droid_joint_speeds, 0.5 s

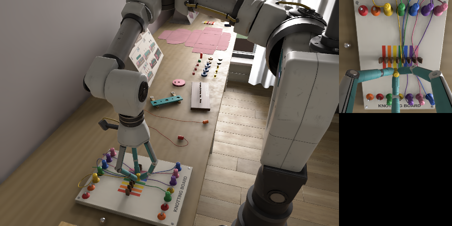R joints 107 10 -115 106 -82 65 27, 370 79 66, 0 -1 -100, -43 -90 0, 8, tips 0 -10 198, 9 6 199, -9 5 199. Torso joints 340. Base. Camera 114 502 645, 28 -76 -59, -93 -36 1

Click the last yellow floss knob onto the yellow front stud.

[0.01, -0.07, 0.02, -0.04, 0.04, 0.01, 0.02, 0.96, 0.000, 0.000, 0.000, 0.000, 0.000, 0.000, 0.000, 0.000, 0.000, 0.000, 0.000, 0.000, 0.000]
